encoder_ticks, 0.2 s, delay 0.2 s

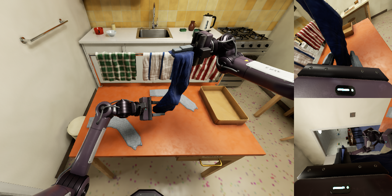R joints 97 47 -105 73 51 79 -138, 542 -105 1320, -31 95 0, 0 0 -100, 4. L joints 18 7 -15 96 -67 -21 168, 519 -80 1028, 29 -89 -35, -82 -4 -58, 47. Torso joints 793. Base. Head 0 46. Camera 137 -2 1505, 69 0 -72, 0 -100 0
3149,2582,849,2875,2627,2952,483,4,2252,2124,1880,3145,1286,1813,3962,47,793,0,0,2048,2048,2570

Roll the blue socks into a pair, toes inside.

3149,2582,848,2875,2628,2952,483,0,2250,2124,1881,3146,1286,1814,3963,30,793,0,0,2048,2048,2570
